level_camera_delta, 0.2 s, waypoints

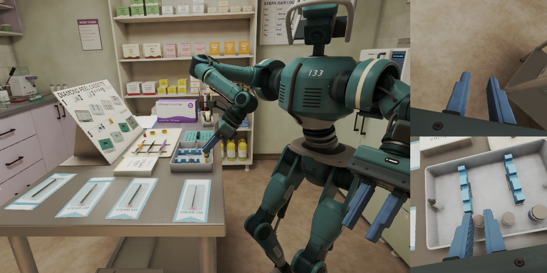R -5 313 795, -64 77 2, 4 0 100, 15. L 230 258 309, -56 77 -32, -48 1 88, 24. Base. Camera 367, -1 32 95, 100 3 0

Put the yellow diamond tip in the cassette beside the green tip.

R501505499500499500485 L500501500499500499500 B500500500
